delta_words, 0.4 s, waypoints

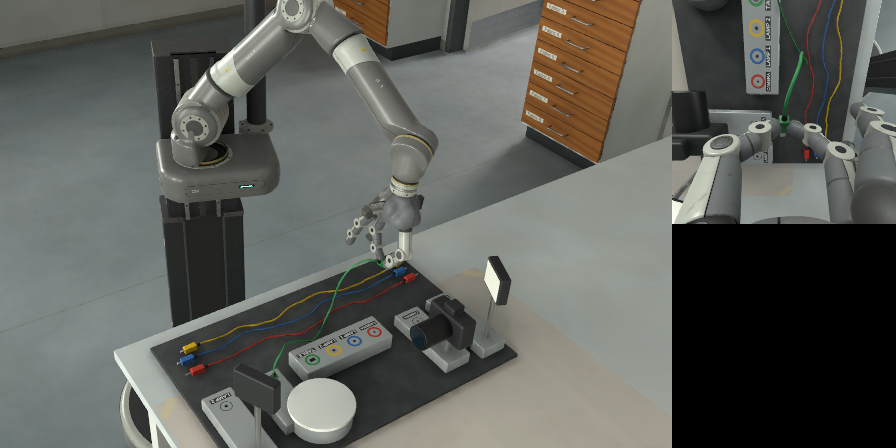R 157 1087 1450, -14 99 -6, -55 -2 84, 6, tips 0 -16 174, 30 95 176, 0 14 177, -30 95 176. Base. Camera 1285, 2 57 82, 100 -4 0

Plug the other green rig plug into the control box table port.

R left 74 up 2 near 88 tipnear 14 cw 1 tipleft 22 close 6t500534479i500500500m500449463r500500500 B500500500
